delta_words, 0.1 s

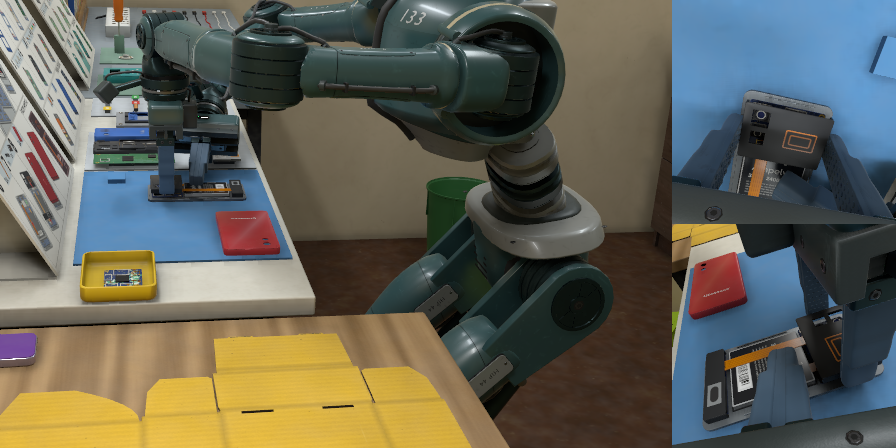R -186 464 1452, 2 42 -91, -100 -2 -3, 0. L -227 461 1428, 0 100 1, -18 -1 98, 64. Base. Camera 487, 2 34 94, 100 -5 0

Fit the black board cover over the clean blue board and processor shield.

R right 1 down 16 away 2 tipaway 2 tipright 1 L left 1 down 6 tipaway 0 close 7 B500500500
